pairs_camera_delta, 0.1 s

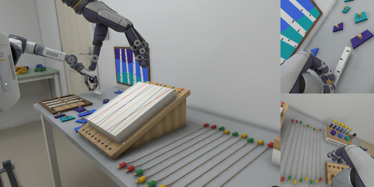R -52 -70 511, 5 96 27, 97 -11 22, 96, tips 15 -12 123, 21 106 124, 4 106 125, -13 107 122, -28 104 102. L -321 -33 1445, 5 96 27, -99 8 -11, 5, tips 15 -37 125, 24 -56 125, 6 -58 126, -10 -40 64, -22 -39 58. Base. Camera 397, -5 -96 -27

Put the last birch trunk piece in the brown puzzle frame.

R: position x=+0 y=+0 z=+0 | L: position x=-15 y=+8 z=-26 rotation rx=+0.7 ry=+13.0 rz=+3.6 grip=-5 thumb thumb_x=+0 thumb_y=-3 thumb_z=-1 index index_x=+0 index_y=+1 index_z=-1 middle middle_x=+0 middle_y=+2 middle_z=-1 ring ring_x=+0 ring_y=+0 ring_z=+0 little little_x=+0 little_y=+0 little_z=+0 | base forward=+0 left=+0 turn_left=+0.0
